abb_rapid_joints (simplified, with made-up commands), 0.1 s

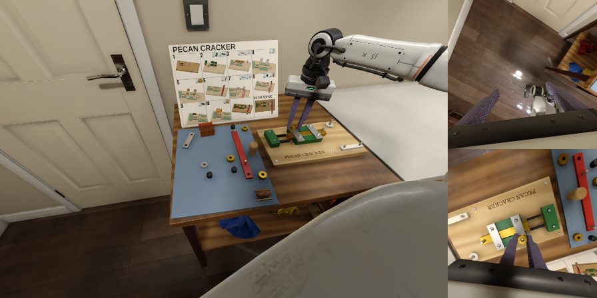R joints 114 76 -115 87 -84 89 56, 438 -504 60, 0 0 -100, 73 69 0, 24. L joints 146 73 -123 117 113 -102 62, 347 350 190, 0 0 -100, 33 -94 0, 128. Torso joints 318. Base. Head -29 46. Camera 140 -39 438, 61 -34 -72, -49 -87 0
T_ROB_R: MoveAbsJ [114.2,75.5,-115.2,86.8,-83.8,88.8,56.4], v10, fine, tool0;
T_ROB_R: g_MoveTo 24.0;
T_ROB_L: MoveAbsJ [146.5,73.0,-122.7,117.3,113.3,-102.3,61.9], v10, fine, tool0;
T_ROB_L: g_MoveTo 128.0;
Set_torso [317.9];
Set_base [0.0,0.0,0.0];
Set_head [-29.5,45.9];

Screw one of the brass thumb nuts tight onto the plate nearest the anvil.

T_ROB_R: MoveAbsJ [113.2,75.5,-113.9,86.6,-84.2,88.8,82.8], v60, fine, tool0;
T_ROB_R: g_MoveTo 9.5;
T_ROB_L: MoveAbsJ [146.4,72.9,-122.7,117.3,113.3,-102.3,61.9], v10, fine, tool0;
Set_base [0.0,-0.1,0.0];
